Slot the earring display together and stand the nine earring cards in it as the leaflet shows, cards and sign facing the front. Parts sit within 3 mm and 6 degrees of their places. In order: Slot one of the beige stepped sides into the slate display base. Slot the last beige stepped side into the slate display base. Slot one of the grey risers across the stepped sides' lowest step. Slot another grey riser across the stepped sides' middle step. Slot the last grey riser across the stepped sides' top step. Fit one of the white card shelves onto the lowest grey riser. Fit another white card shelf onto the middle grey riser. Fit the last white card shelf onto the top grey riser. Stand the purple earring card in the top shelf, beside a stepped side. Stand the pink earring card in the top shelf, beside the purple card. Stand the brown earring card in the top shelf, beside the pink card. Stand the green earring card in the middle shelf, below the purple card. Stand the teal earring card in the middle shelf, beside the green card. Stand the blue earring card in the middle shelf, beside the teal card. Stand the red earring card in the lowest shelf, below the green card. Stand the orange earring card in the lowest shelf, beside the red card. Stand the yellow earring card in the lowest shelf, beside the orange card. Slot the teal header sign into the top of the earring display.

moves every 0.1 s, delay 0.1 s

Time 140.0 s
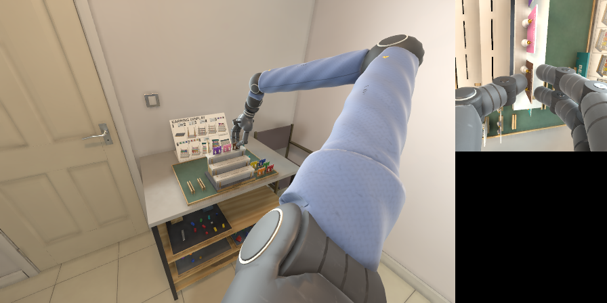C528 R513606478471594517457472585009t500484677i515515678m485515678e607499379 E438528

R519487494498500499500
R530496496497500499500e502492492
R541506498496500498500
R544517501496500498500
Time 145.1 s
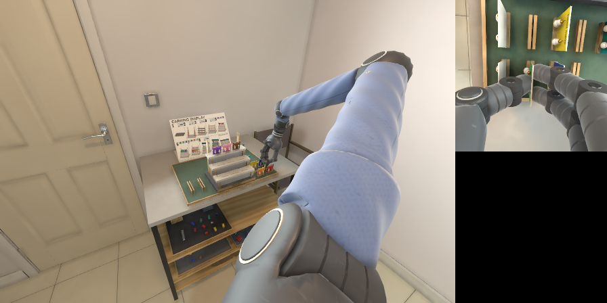C528 R560641484479598502454488588000t500491675i515509677m485509677e607508383 E438528

R482474484503498499500
R473470477504498499500
R466469473504498499500
R464470472504498499500
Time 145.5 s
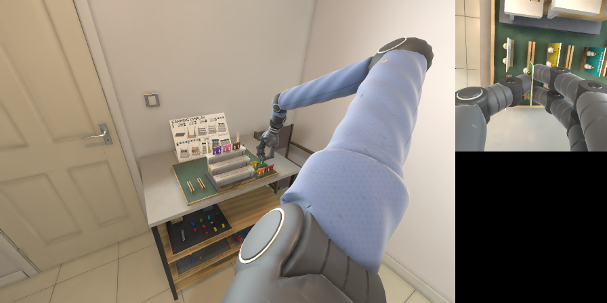C528 R551631476480598507451484586000t500491675i515509677m485509677e610501377 E438528

R462473473503498500500
R460475473503498500500
R458477474503498500500
R456480475502498500500
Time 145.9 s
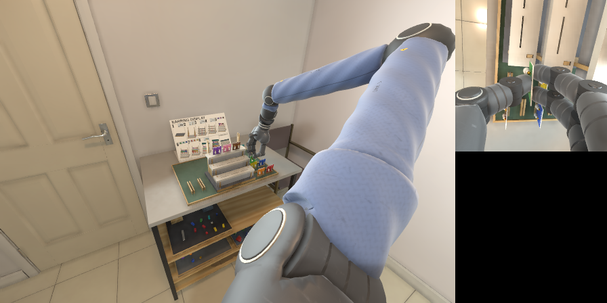C528 R534619465481597513449480583000t500491675i515509677m485509677e613495371 E438528

R454483476502498499500e490498508
R452485479503498499500e487500512
R450488482503497499500e487505516
R449491486503497500500e482509522
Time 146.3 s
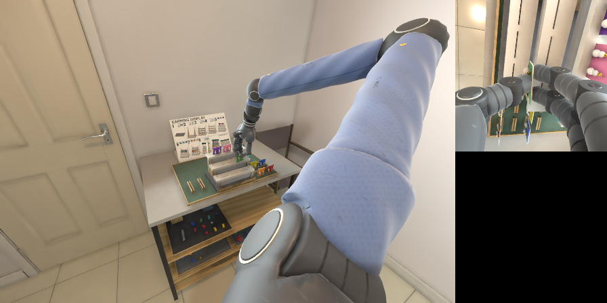C528 R514612455483597517446477581000t500491675i515509677m485509677e609492373 E438528

R452495491503498500500
R458497495503498499500
R471501498503498499500
R485506498
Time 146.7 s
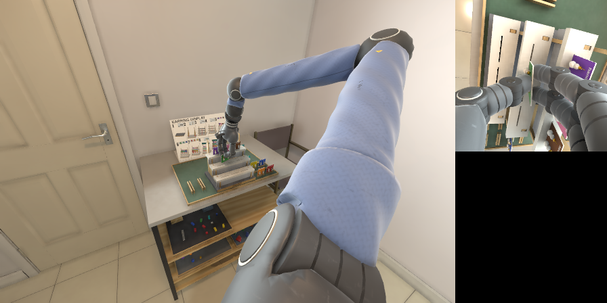C528 R495611452484597520443474578000t500491675i515509677m485509677e601496382 E438528

R495507498
hold
hold
hold
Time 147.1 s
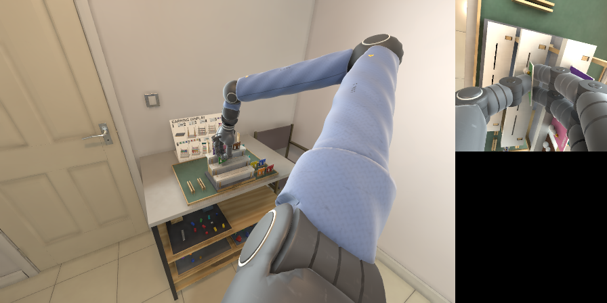C528 R493614452484596521442473577000t500491675i515509677m485509677e599499385 E438528

R500500499
R500503500
R500502499499500500500
R500500499499500499500
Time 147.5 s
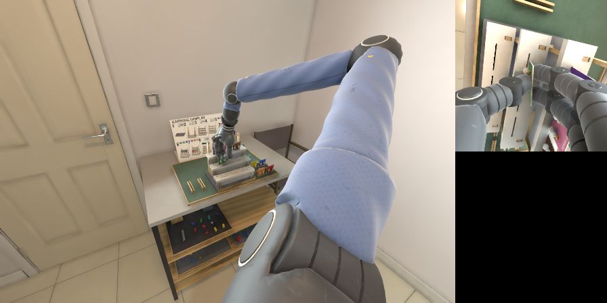C528 R493615453483596521442473577000t500491675i515509677m485509677e599499385 E438528

R498499498498500498500
R496499496496500497500
R495499495496501497500
R495499495496502497500
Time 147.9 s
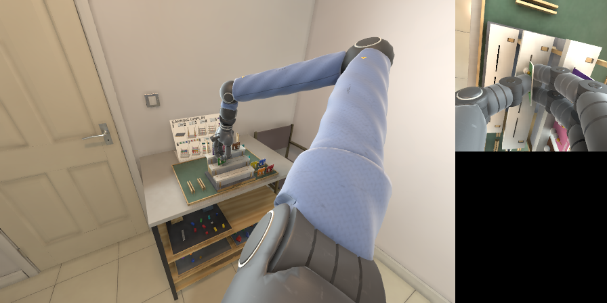C528 R491615452487598517442479578000t500491675i515509677m485509677e596500388 E438528

R496498495497505498500
R496499495498507499500
R496499495501508501500
R497500496504508502500
